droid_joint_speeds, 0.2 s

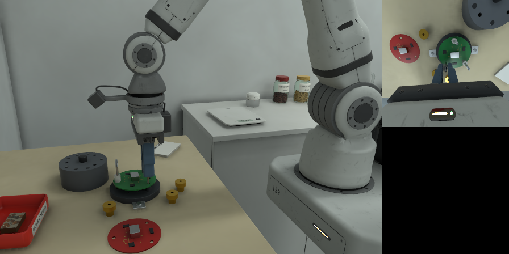R joints 7 16 125 0 39 -6, 464 -51 61, 0 0 -100, -2 -100 0, 11. Torso joints 484. Base. Camera 552 519 343, -28 -90 -32, -96 29 1

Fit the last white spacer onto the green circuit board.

[0.00, 0.04, 0.02, 0.00, -0.06, 0.00, 0.94, 0.000, 0.000, 0.000, 0.00]
